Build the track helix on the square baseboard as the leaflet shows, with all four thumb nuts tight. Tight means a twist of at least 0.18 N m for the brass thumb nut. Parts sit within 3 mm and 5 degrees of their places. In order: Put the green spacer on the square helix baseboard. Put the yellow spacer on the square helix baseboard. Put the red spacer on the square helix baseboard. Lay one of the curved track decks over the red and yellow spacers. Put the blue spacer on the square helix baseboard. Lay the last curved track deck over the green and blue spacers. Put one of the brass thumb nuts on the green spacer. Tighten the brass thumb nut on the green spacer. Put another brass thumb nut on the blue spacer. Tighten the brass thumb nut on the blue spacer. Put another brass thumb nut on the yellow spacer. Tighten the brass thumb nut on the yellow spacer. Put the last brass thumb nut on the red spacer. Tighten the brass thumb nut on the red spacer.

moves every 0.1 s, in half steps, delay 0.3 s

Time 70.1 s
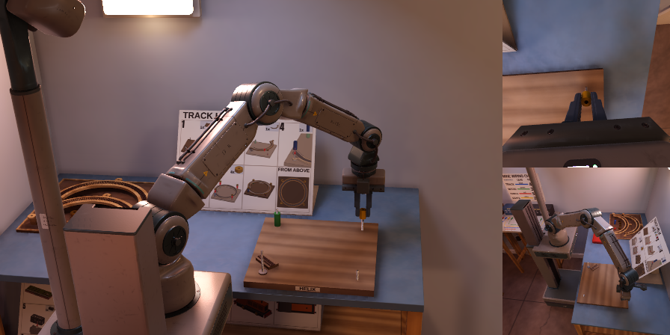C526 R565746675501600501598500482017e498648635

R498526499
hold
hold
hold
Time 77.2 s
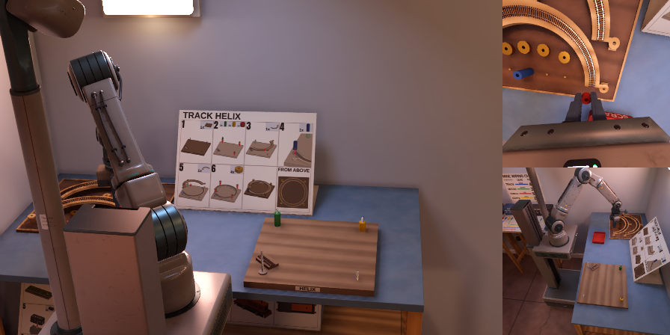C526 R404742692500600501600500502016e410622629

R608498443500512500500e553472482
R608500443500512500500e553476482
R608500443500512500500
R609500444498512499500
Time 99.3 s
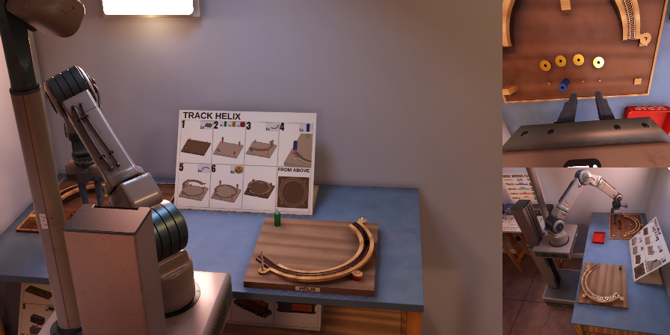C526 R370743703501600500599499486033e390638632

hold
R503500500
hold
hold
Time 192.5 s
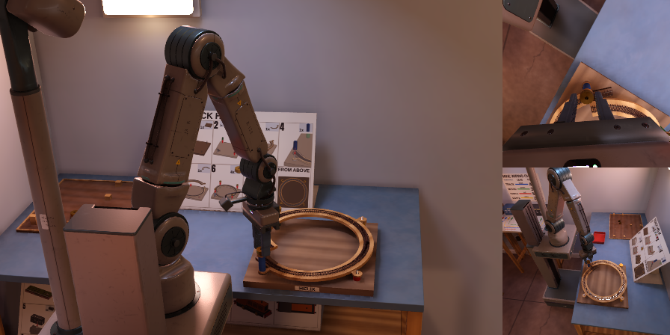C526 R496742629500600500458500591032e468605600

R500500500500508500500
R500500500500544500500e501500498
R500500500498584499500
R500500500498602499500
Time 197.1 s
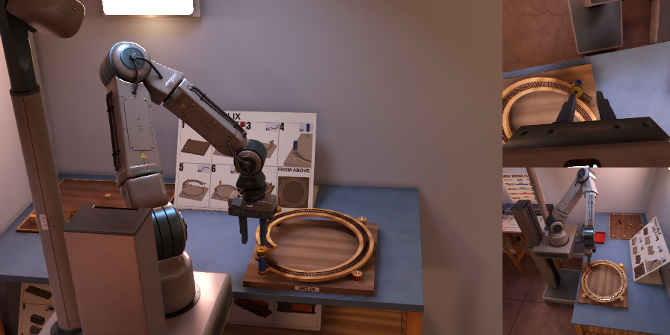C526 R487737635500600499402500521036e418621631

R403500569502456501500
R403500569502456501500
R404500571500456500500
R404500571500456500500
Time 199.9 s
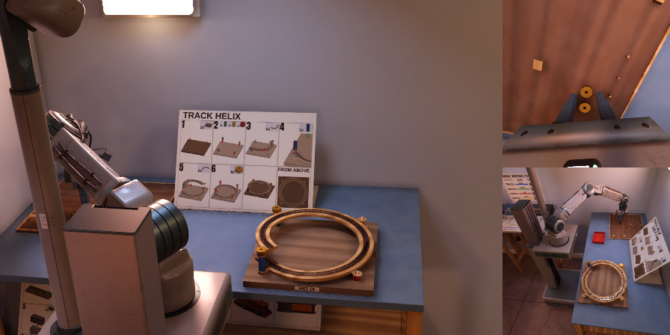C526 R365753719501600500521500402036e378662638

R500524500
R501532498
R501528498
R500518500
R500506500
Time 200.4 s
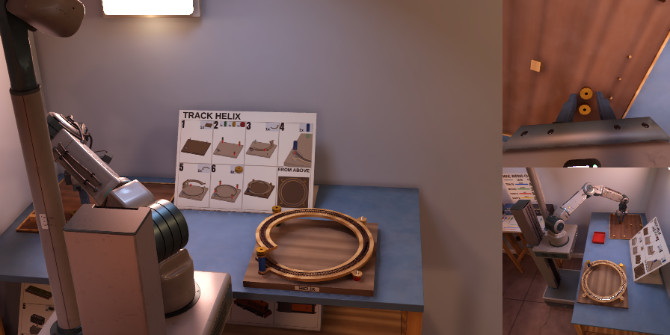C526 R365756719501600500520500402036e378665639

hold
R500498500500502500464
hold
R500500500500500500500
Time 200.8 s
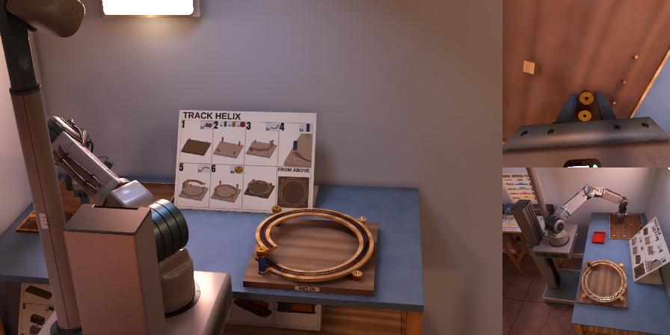C526 R365759719501600500520500402036e378666639

hold
hold
hold
R504468498500490500500
R511436496500478500500
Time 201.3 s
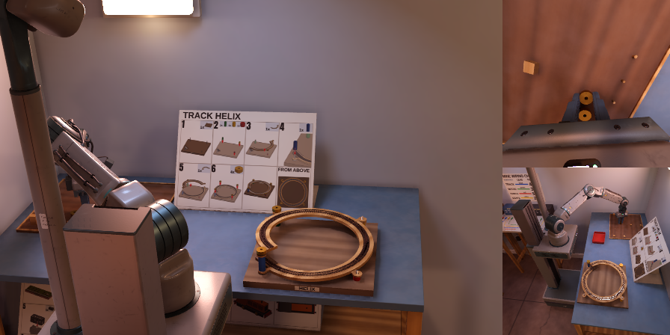C526 R365759719501600500520500402023e378666639

R538414490500464500500e516434482
R568414482500452500500e524420478
R593430478499448502500
R613450473498446499500
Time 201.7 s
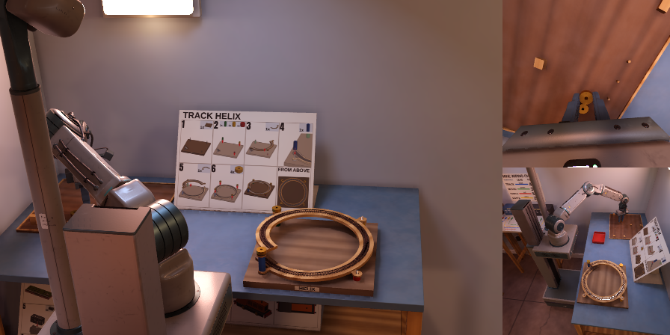C526 R368748718501600500535500406023e380657637

R620472472498446499500
R621486470498446499500
R623494471500446500500
R623498471500446500500e563456504
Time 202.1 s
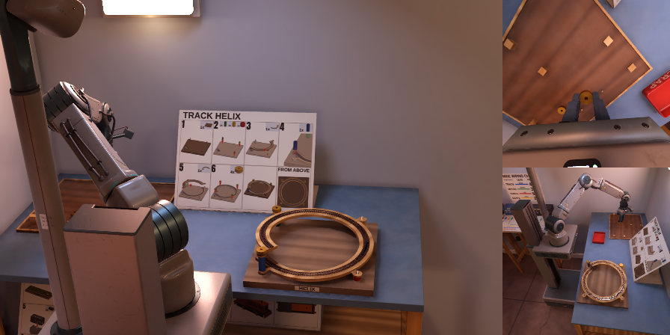C526 R391737713500600501568500427023e390640634

R623498469498448499500e563464504
R621498470498448499500e570466505
R621500470499446502500e574470506
R624500470500446500500
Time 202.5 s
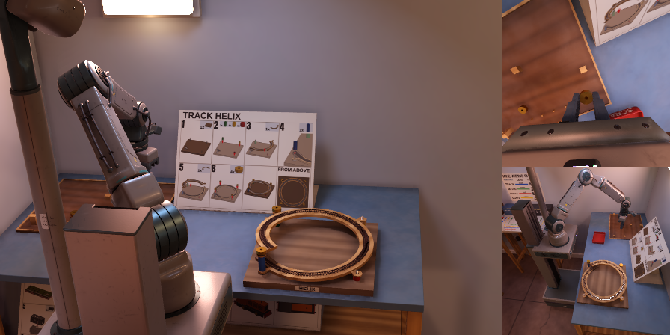C526 R417736707501600501591500459023e404630634

R621500470500446500500
R621498470500446500500
R623498471500446500500
R623500471500446500500
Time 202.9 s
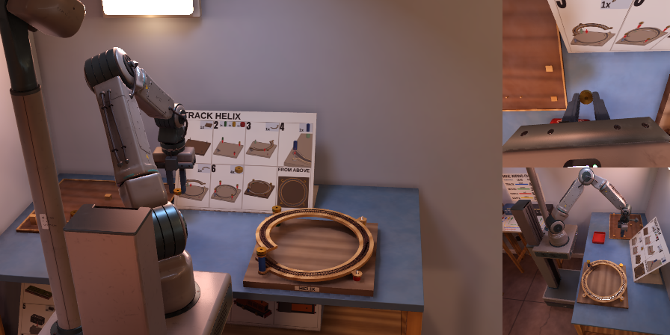C526 R443736702500600501600500498023e420624636

R621498473500446500500e575494502
R621500470500446500500
R621500470500446500500
R623500471500448500500
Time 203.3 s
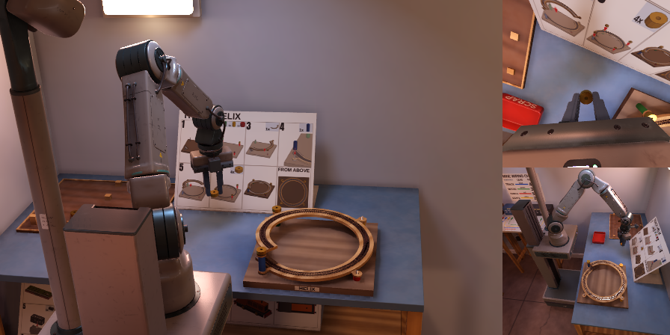C526 R470736696500600501593500537023e438621636

R623500471500448500500
R620500472500446500500
R620498472501446498500e576516492
R623498471501446498500e574520490
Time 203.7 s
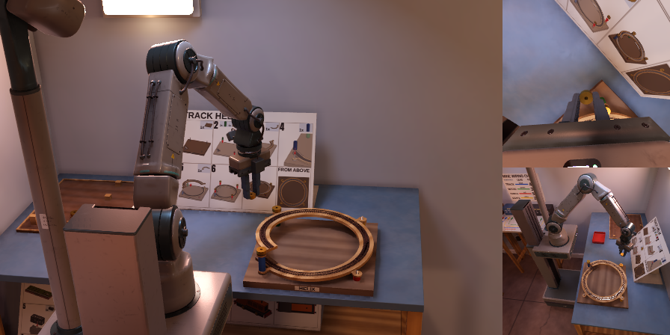C526 R496736690499600500572500570023e456622635

R623500471500446500500e580524487
R623500471500446500500e583528484
R621502470502448501500e581532483
R621502470503448500500
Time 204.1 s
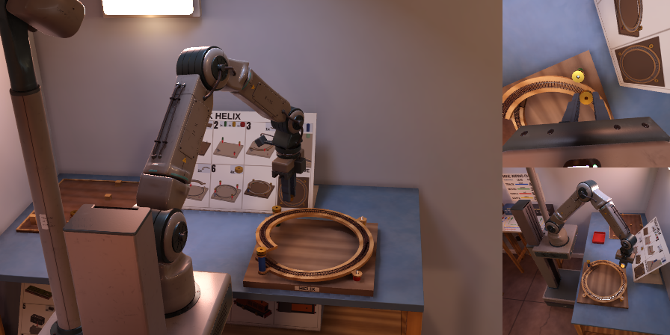C526 R523736685500600500538500592023e473626633

R623504471501446498500
R619508473500448500500
R598516476500454500500
R574522482501464498500
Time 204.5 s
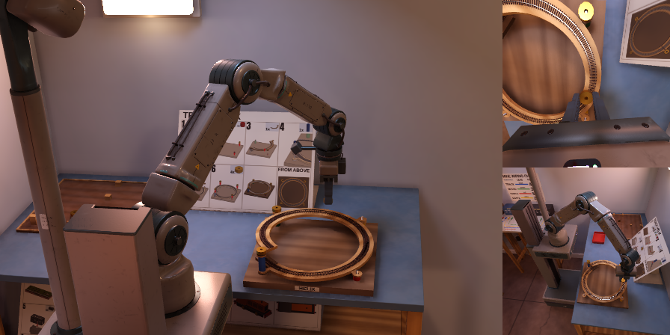C526 R549737679499600500500500600023e491634630

R539514492501480498500
hold
hold
hold
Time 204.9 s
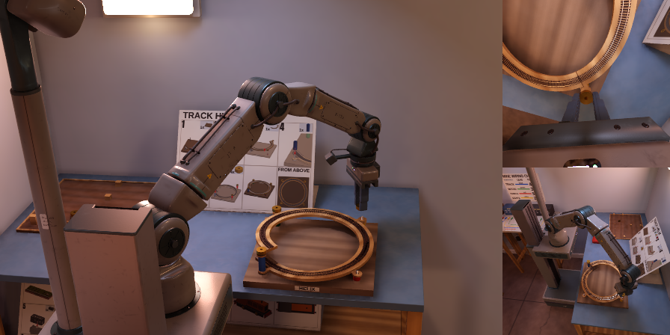C526 R566740675499600500474500597023e503643627

R498516499
R497530500
R497532500
R499524502
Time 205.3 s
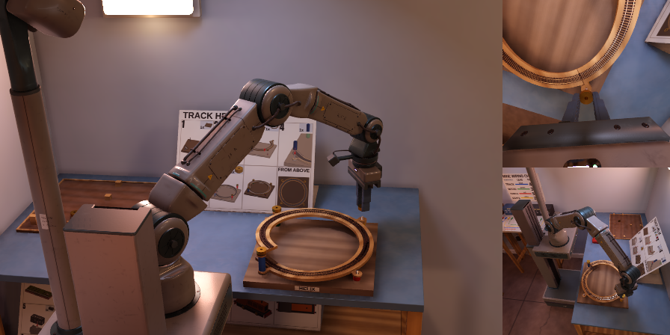C526 R566741675500600500474500596023e503644627

hold
R498504499
hold
hold
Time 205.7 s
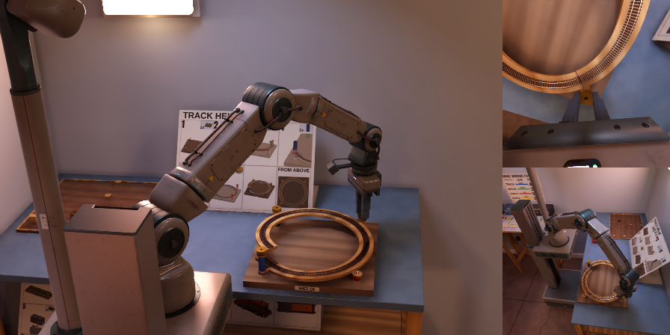C526 R565746675500600500474500596023e504646628

R498502499500546500500e488502516
R498502499500592500500
R497502500500612500500
R499502502500614500500
R499502502500616500500
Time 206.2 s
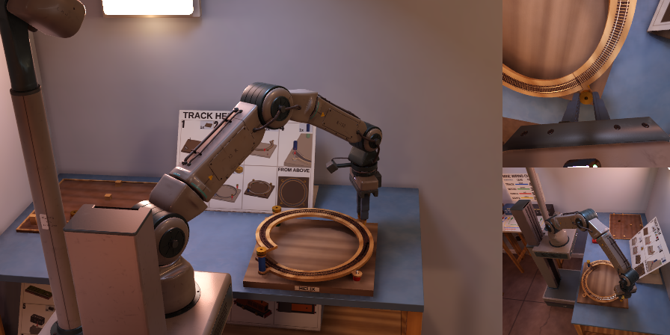C526 R565746675500600501506499600023e502646630

R499502502500616500500
R500502500500614500500e478512529
R500502500500614500500
R500502500500614500500
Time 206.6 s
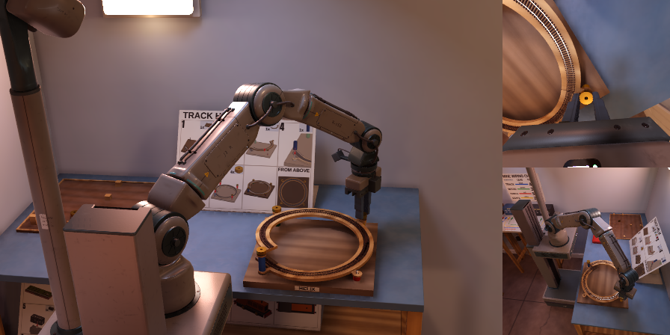C526 R565746675500600501578499562023e498647635

R500502500500614500500
R502502501499614502500
R502502501499614502500
R502502501498614499500e479520527
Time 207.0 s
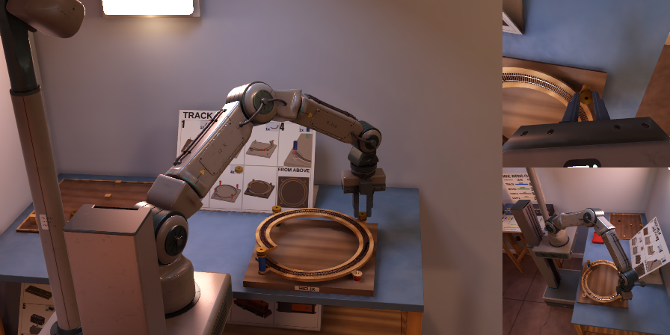C526 R565746675501600501599500484023e493650640

R502500501498614499500
R502500501498614499500
R502500501498614499500
R503500500498612499500e484524521
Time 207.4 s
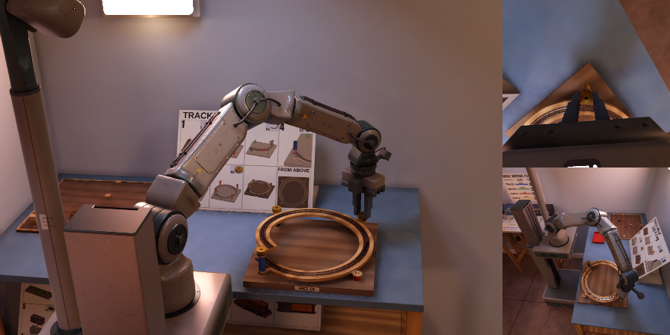C526 R565746675500600500554500416023e490653645

R503500500498612499500
R503500500498614499500
R503500500498614499500
R503500500498612499500e488522516
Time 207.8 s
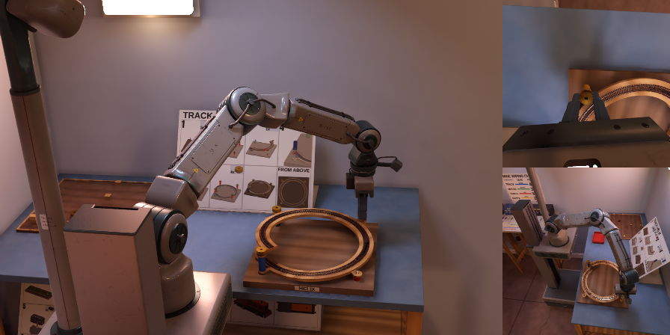C526 R565746675500600500473500404023e487658648

R503500500498612499500
R503500500498614499500
R503500500498614499500e491524513
R501500498498614499500
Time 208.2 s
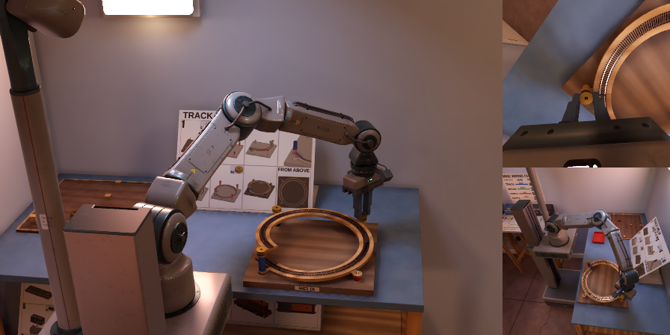C526 R565746675500600500411500455023e485661652

R501498498498606499500
R501498498500566500500
R501498498500524500500
hold
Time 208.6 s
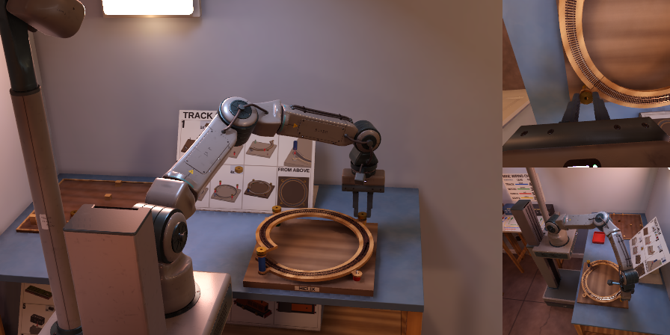C526 R565747675500600500406500535023e483665654

hold
R501500498500500500515
R501500498500500500509
hold
R500500500
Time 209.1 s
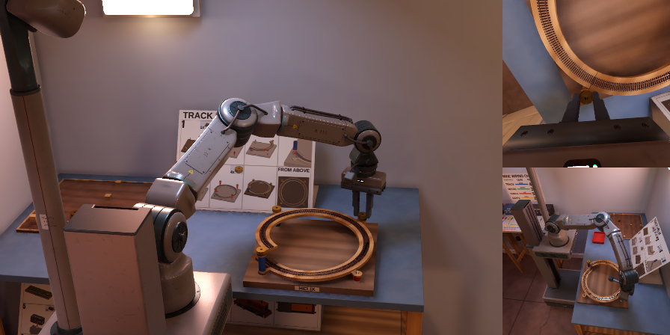C526 R565747675499600500411499545023e483666654

R499500502500492500500
R500500500500456500500e500500500
R500500500500418500500
R500500500500398500500
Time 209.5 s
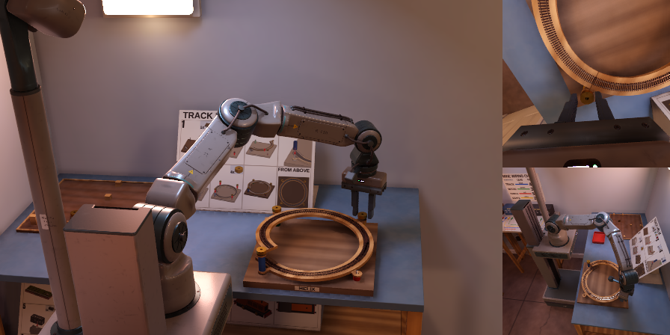C526 R565747675500600500410500544032e483666654

R498498499500394500500
R498498499500394500500
R500500500500394500500e505486491
R502500501500394500500
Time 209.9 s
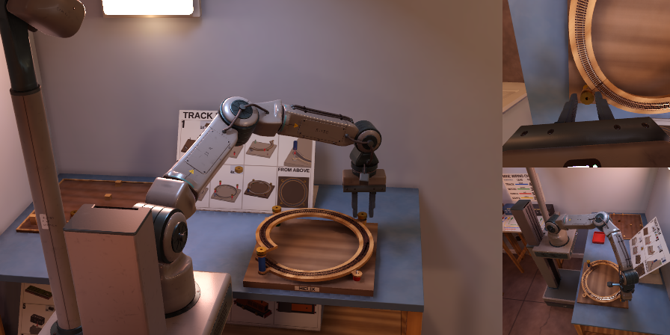C526 R565747675500600500401500486032e484663652

R500502500500394500500
R498500499500394500500
R500498500500394500500
R499500502500394500500e510486488
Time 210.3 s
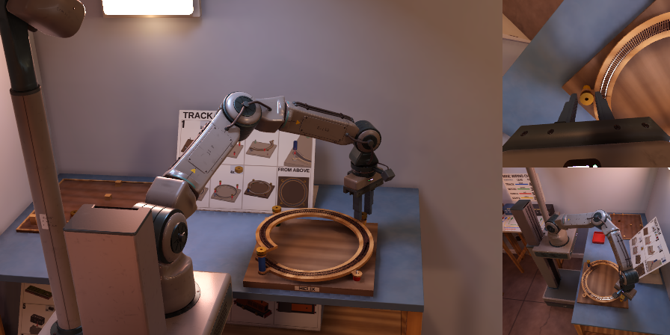C526 R565747675500600500440500420032e486659650

R500500500500394500500
R500500500500394500500
R500498500500394500500
R500500500499396502500e513488485
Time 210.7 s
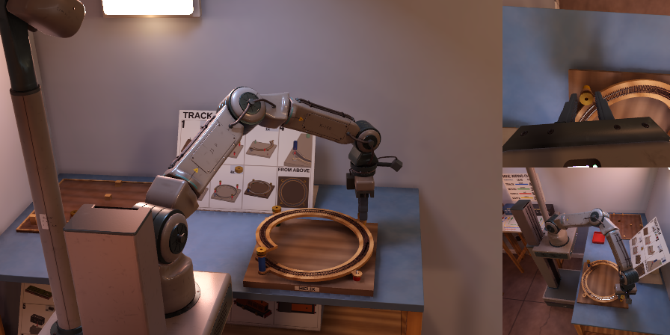C526 R565747675501600500514500401032e488655647

R499500502499396502500
R500500500500394500500
R498500499502394501500
R498500499502394501500
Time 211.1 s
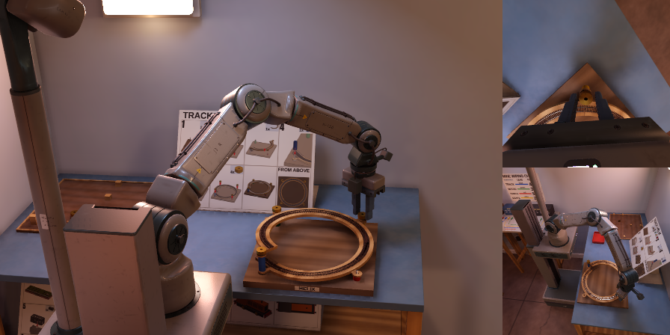C526 R565747675501600500580499440032e492652643

R499500502500394500500e514492483
R500500500500394500500
R500500500500394500500
R500498500502394501500
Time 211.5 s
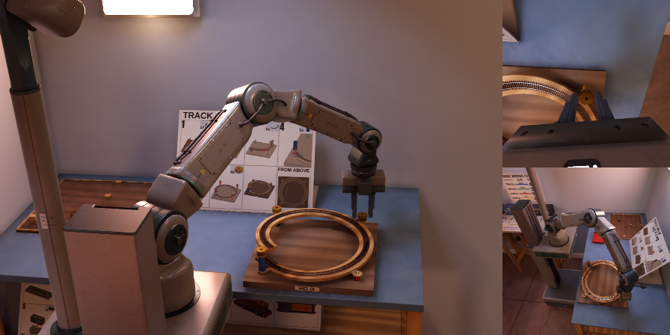C526 R565747675500600501599500514032e495649638

R500500500502402501500
R500500500500438500500
hold
hold
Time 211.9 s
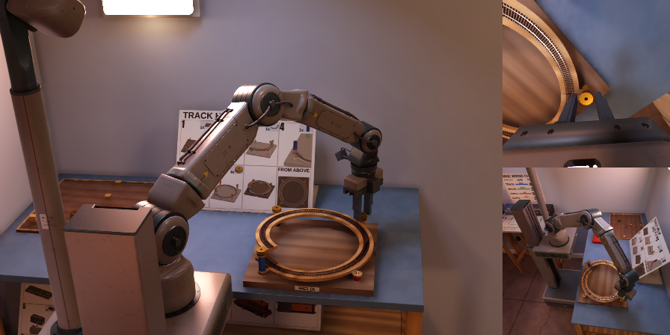C526 R565747675499600501560500580032e500647633

R500500500500500500486
R500500500
hold
hold
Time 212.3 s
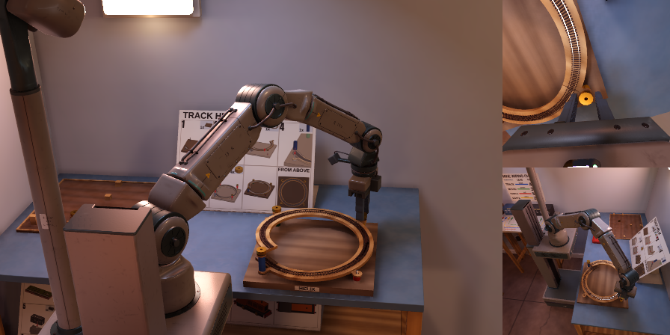C526 R565747675500600500545500589032e500647633

R500500500500508500500
R500500500500544500500e487504515
R500500500500584500500
R500500500500602500500
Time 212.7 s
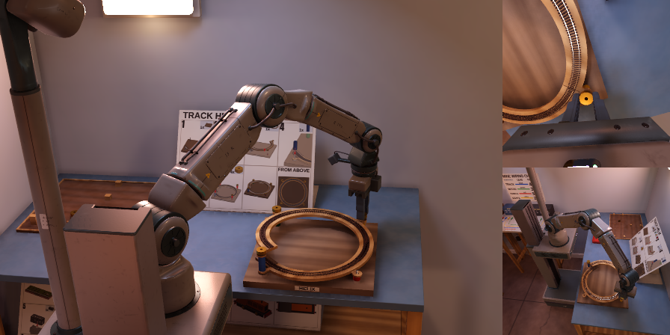C526 R565747675500600500545500589023e500647633

R500500500500606500500
R500500500498606499500
R500500500498606499500
R500500500498606499500e478514526
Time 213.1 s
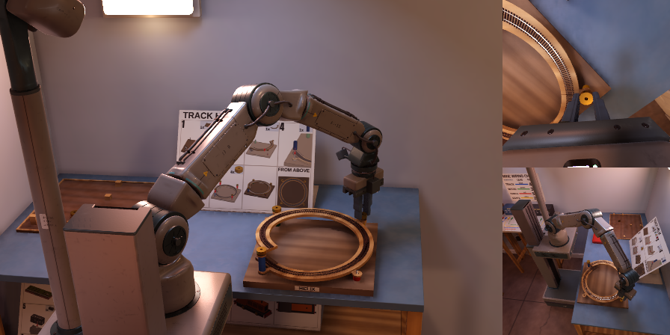C526 R565747675500600501588500548023e496649637

R500500500498606499500
R500500500498606499500
R500500500498606499500
R500500500498606499500
